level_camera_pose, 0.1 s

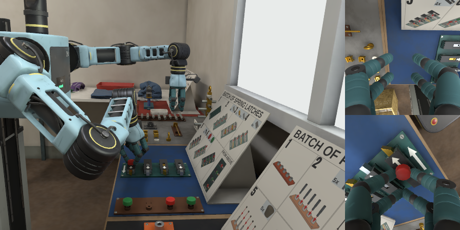R -113 371 881, 13 97 20, -83 0 55, 17, tips 17 -15 130, 19 18 131, -19 5 127, -19 -5 127. L 26 229 1093, 0 100 -1, 10 -1 -99, 30, tips 19 23 131, 19 -23 131, -19 -23 131, -19 23 131. Base. Camera 419, 1 24 97, 100 -4 0
R472593470513597520417500555017t500500500i500500500m500500500r500500500 L506557523500600499510499401030t500500500i500500500m500500500r500500500 B500500500

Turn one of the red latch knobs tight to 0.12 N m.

R472593470513597520419500558002t501527486i498459473m500472480r500527480 Lt500501500
